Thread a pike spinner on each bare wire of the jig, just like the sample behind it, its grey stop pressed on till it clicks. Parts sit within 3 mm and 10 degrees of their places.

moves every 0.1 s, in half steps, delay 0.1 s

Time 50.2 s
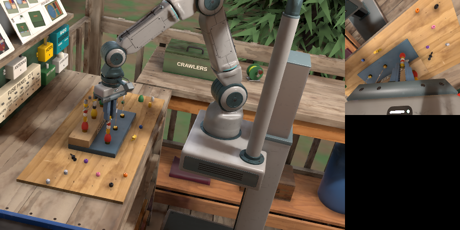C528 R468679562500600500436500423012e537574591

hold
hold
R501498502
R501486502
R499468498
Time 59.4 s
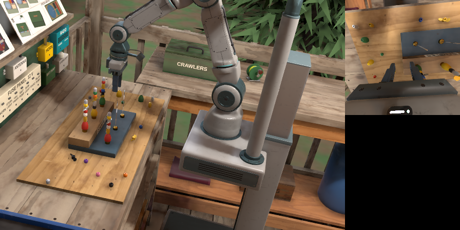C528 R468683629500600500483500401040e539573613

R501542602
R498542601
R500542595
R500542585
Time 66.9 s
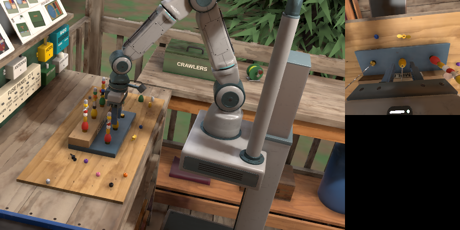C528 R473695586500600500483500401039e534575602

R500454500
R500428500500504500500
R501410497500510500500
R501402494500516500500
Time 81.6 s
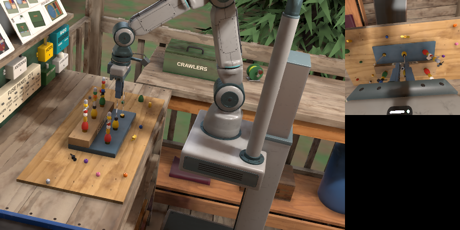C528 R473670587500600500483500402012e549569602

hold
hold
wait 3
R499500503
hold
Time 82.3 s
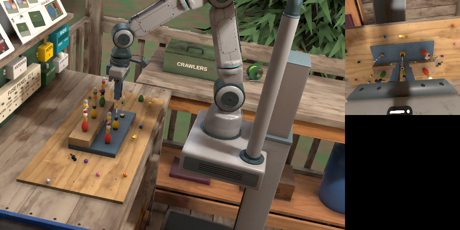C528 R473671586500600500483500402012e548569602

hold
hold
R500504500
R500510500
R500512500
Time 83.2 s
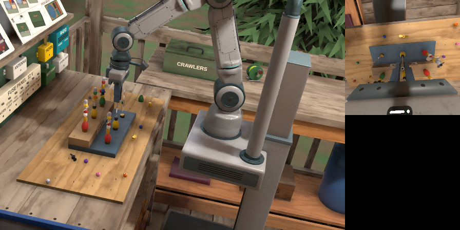C528 R473674586500600500483500401012e546569602

R501548502e472510508
R501554502
R500550500
R500536500
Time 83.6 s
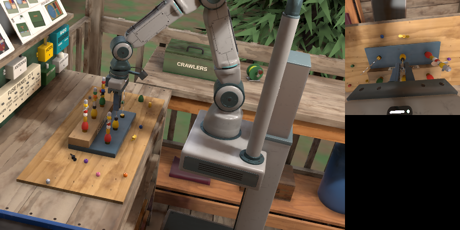C528 R473684586500600500483500402012e540571603

R500522500
R500510500
hold
hold
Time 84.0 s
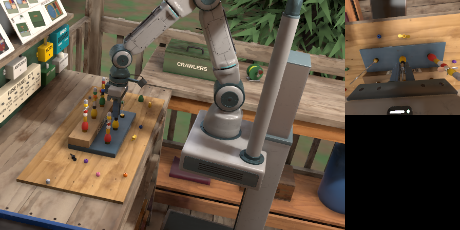C528 R473689586500600500483500402012e537573603

R500500500500500500518
hold
hold
hold
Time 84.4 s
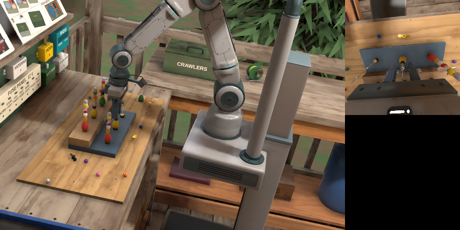C528 R473689586500600500483500402030e537573603

R501496502500500500490
R500486500500496500500
R500470500500488500500
R500444500500478500500
R503420501500472500500
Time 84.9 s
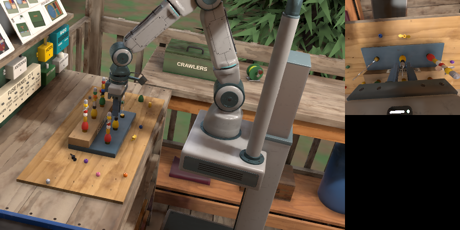C528 R472686586500600500487500401020e539572603

R504408500500466500500
R506404498500464500500
R507404496500464500500
R511404495500464500500
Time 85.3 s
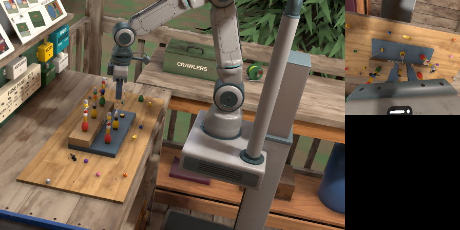C528 R473667586500600500511500401020e550568603

R519406493499464498500
R528418492499466498500
R542468487500466500500
R551524484502464499500
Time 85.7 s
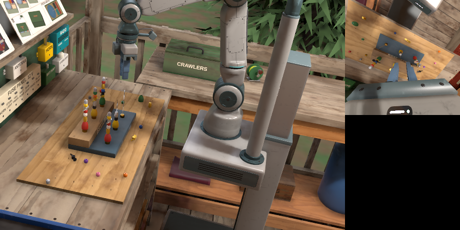C528 R478647584500600499537500407020e561566601

R544564484502464499500
R531586489500464500500
R522594493500464500500
R516594495500464500500
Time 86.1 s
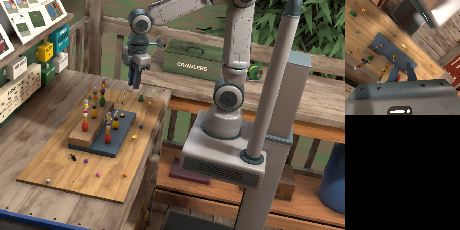C528 R487658581500600500561500421020e566565600

R512596497500466500500
R511596498498466501500
R509596496498464501500
R508594497500464500500
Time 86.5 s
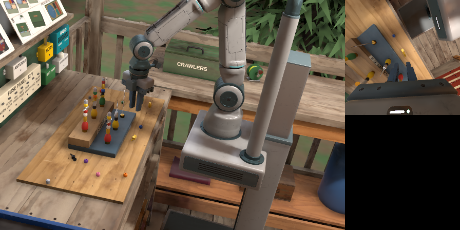C528 R490679580500600500580500440020e556567601

R504588500500466500500
R502578499500472500500
R502556499500480500500
R502534499500486500500
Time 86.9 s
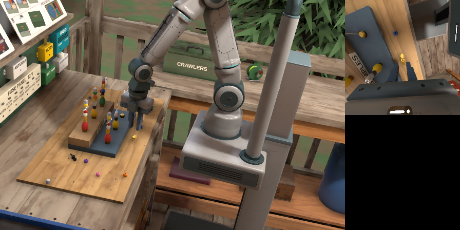C528 R491699580500600500593500462020e540571602

R501514502
R501504502
hold
hold
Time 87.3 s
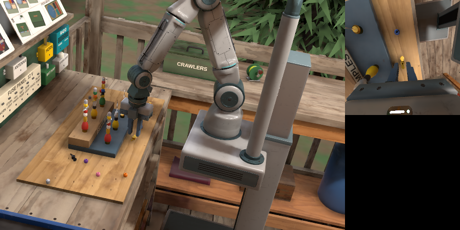C528 R491704580500600500595500468020e536573602

R500510500
R500520500500498500500
R500522500
R500516500
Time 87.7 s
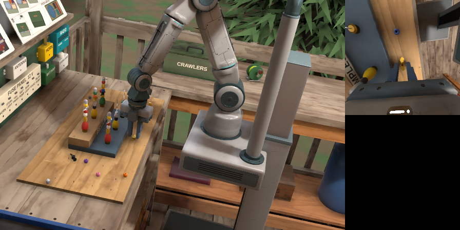C528 R491707580501600500595500469020e534574602

R500510500
hold
hold
R500500500500500500480
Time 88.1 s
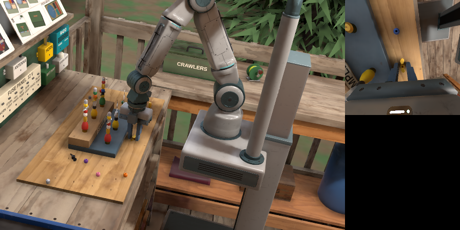C528 R491708580500600500595500469020e532575602

hold
hold
hold
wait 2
R501486502
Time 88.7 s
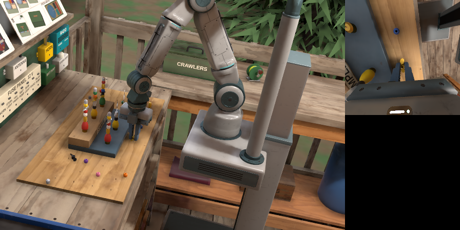C528 R491709580501600500595500469011e532575602

R498468501
R497442502498496501500
R492422503500494500500
R486410504500490500500
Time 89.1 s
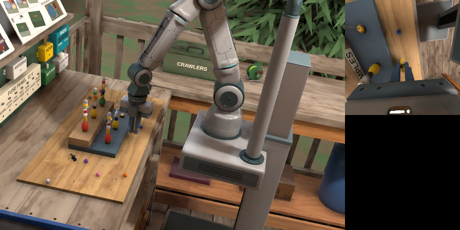C528 R490699580500600500596500471011e538572603

R478406507500488500500
R467410512500490500500
R457418514500490500500
R444436517500490500500
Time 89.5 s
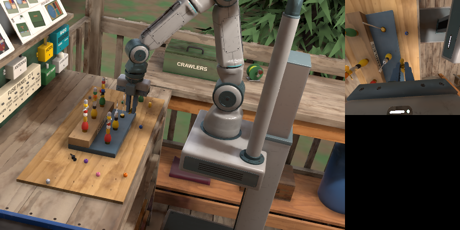C528 R485679582499600500598500478011e551568603

R441454519500492500500
R453480516
R470500510
R486504504
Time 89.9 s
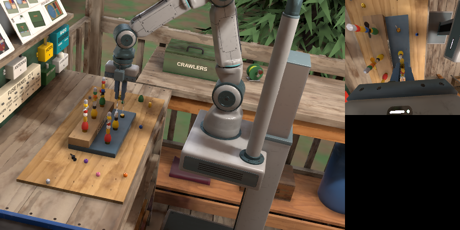C528 R474671586500600500598500483011e549569605

R497502502
hold
hold
R500506500
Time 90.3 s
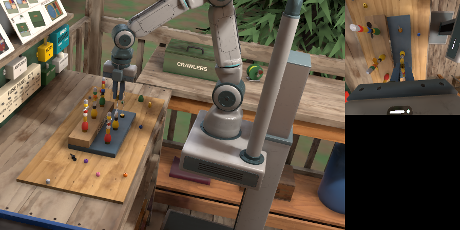C528 R473671586499600500598500483011e547569606

R500510500
R500512500
R500512500
R500516500
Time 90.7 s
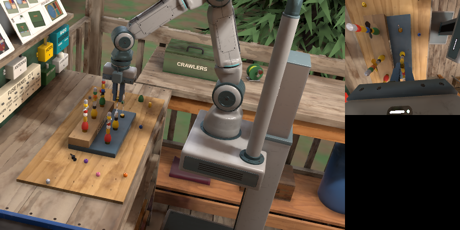C528 R473674586500600500598500483011e546570606

R500524500
R500536500
R500544500
R501536502
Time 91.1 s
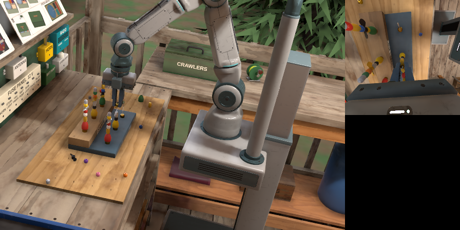C528 R473680586500600500599500483011e543571606

R501524502
R500512500
R500504500
hold
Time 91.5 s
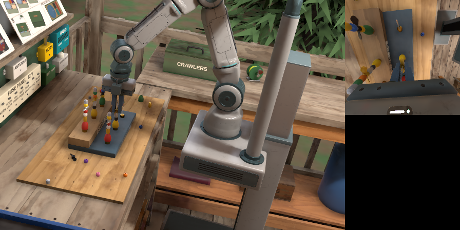C528 R473685586500600500598500483011e539572607

hold
R500500500500500500518
hold
hold
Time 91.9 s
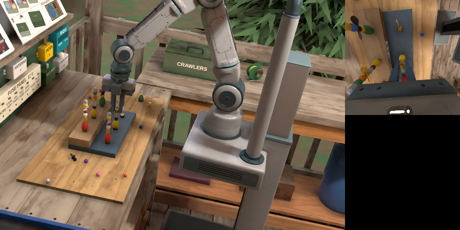C528 R473685586500600500598500483028e539572607

hold
R500492500500502500500
R500478500500506500500
R501454497500514500500
R501426494500524500500
